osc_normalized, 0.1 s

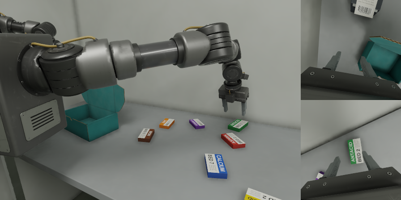R 573 -705 81, 32 -17 -93, -46 -89 0, 68. L 531 151 174, 12 -3 -99, -28 -96 -1, 60. Base. Camera -331 -572 403, 92 26 -29, 26 -96 -4

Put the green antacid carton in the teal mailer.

[-0.001, -0.012, -0.005, 0.000, 0.000, 0.000, -0.24, 0.000, 0.000, 0.000, 0.000, 0.000, 0.000, -0.09, 0.000, 0.000, 0.000]
